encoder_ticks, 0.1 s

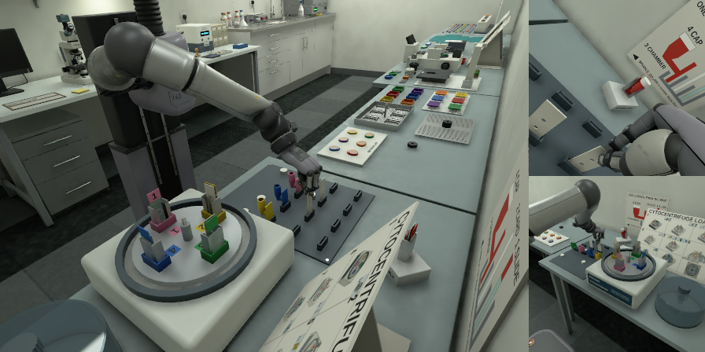R joints 112 22 46 98 -125 -50 103, 578 -42 81, 9 0 -100, 99 -11 9, 0, tips 12 34 105, 14 43 106, 6 36 57, -9 34 51. Torso joints 723. Base. Camera 855 -568 489, -52 67 -52, 81 59 -5
3322,2295,2573,3162,631,1476,3221,0,12,34,105,14,43,106,6,36,57,-9,34,51,723,0,0,2048

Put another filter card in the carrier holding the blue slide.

3367,2310,2580,3181,679,1466,3187,0,13,45,102,15,36,104,6,36,55,-9,34,49,723,0,0,2048
